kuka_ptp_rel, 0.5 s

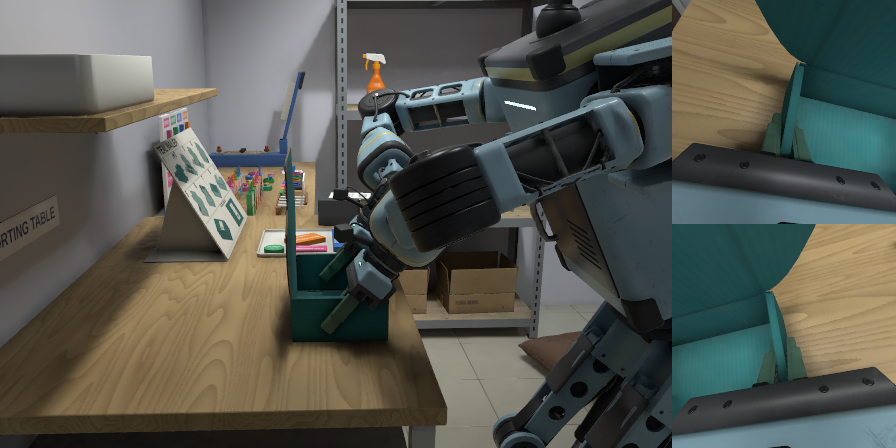R joints 108 33 -118 124 23 -78 110, 479 -126 40, 67 1 -74, 0 -100 -1, 9. L joints 103 30 -111 121 -154 82 -72, 475 104 33, 64 2 -77, 3 -100 0, 10. Torso joints 419. Base. Camera 476 1061 439, -1 -97 -25, -100 1 -1

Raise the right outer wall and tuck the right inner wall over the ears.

R: PTP_REL {A1 -1.09, A2 -0.24, A3 -0.21, A4 -0.91, A5 -1.06, A6 0.32, A7 0.25}
R: GRIP(7.7)
L: PTP_REL {A1 0.06, A2 0.03, A3 0.04, A4 -0.02, A5 0.06, A6 -0.04, A7 -0.05}
L: GRIP(8.4)
